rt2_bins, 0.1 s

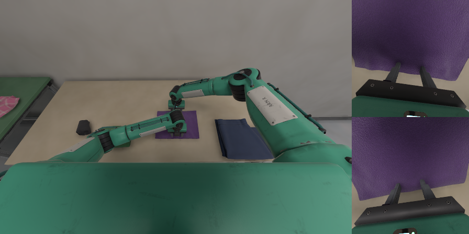R 628 -3 819, 0 0 -100, 0 100 0, 54. L 447 -8 821, 0 -1 -100, -1 -100 1, 54. Base. Head 0 57. Camera 125 0 1547, 54 0 -84, 0 -100 0

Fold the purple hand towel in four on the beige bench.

0 128 128 127 128 128 128 130 128 128 127 128 128 128 129 128 128 128 128 128
